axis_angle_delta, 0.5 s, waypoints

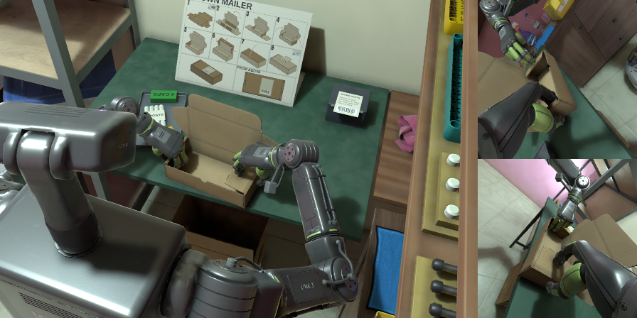R 516 -111 914, 17 13 -98, 18 97 16, 43, tips 15 17 125, 23 73 125, 6 77 125, -10 40 66, -22 39 59. L 524 122 858, 19 -7 -98, 7 100 -6, 4, tips 14 -35 124, 23 -54 124, 6 -55 124, -10 -44 56, -22 -42 51. Base. Camera -257 -344 1889, 63 22 -75, 35 -94 2

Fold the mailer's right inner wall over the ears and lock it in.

right position: 0.2 -0.5 -2.5; rotation: -1.00 0.01 0.08 15.2; gripper: 4.6; thumb: 0.0 -0.1 0.0; index: 0.1 0.6 0.1; middle: 0.0 0.0 0.0; ring: 0.0 0.0 0.0; little: 0.0 0.0 -0.1
left position: -0.2 0.2 -0.9; rotation: 0.21 0.96 0.19 0.8; gripper: 0.0; thumb: 0.2 -1.9 -0.7; index: -0.2 0.7 -0.2; middle: 0.0 0.6 -0.3; ring: 0.0 0.1 0.0; little: 0.1 0.0 0.1
base: 0.0 0.0 0.0
